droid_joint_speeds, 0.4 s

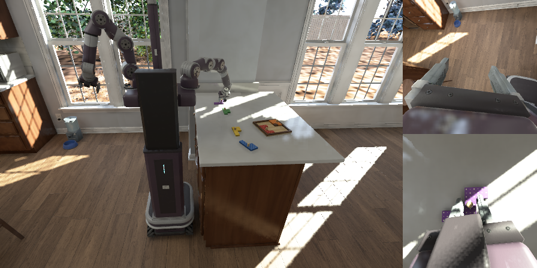R joints 41 86 1 60 -101 -28 60, 568 -496 33, 61 8 -79, 14 -99 0, 35. L joints 112 3 24 135 81 43 -9, 104 484 307, 57 37 -73, 8 -91 -40, 94. Torso joints 925. Base. Camera -1306 -164 769, 86 -6 -51, -7 -100 1

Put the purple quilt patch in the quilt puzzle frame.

[0.00, 0.01, 0.00, 0.00, -0.01, 0.00, 0.01, 0.99, 0.00, 0.00, 0.00, 0.00, 0.00, 0.00, 0.00, 0.00, 0.000, 0.000, 0.000, 0.000]
